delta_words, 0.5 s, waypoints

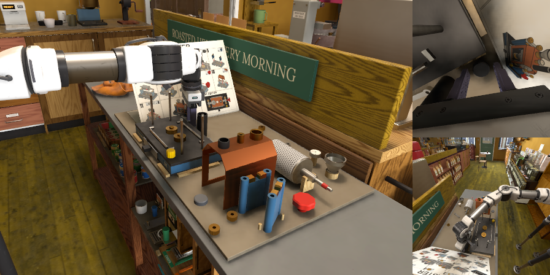R -44 459 1029, 0 100 1, -25 -1 97, 48. Base. Camera 494, 1 46 89, 100 -2 0

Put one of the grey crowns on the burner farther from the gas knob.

R right 1 down 8 tipaway 0 close 40
